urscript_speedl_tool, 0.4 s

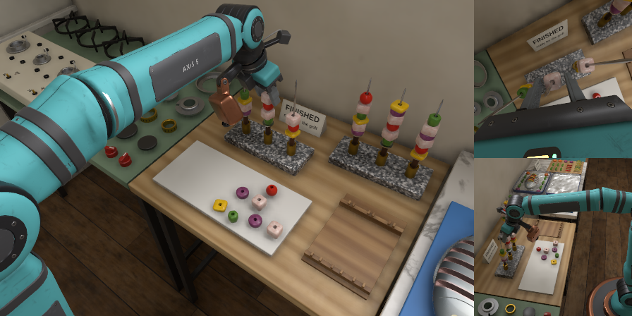R 45 552 729, 28 93 23, 65 0 -76, 44. Camera 737, -4 73 69, 100 6 0

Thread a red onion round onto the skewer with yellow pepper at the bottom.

speedl(in_tool([-0.054, -0.001, -0.030, 0.00, 0.00, 0.00]), a=5)
rq_move(152)
